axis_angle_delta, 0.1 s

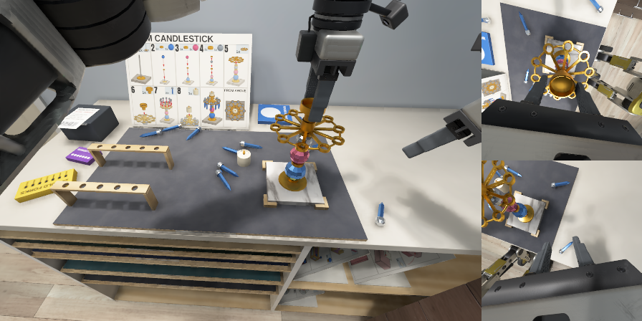R 408 -296 190, 36 23 -90, 52 -85 0, 42. L 458 -107 234, 0 0 -100, -100 4 0, 54. Base. Head 3 44. Camera 122 5 412, 72 4 -69, 6 -100 0

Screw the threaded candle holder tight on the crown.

left position: 0.0 0.0 0.0; rotation: 0.00 0.00 1.00 28.5
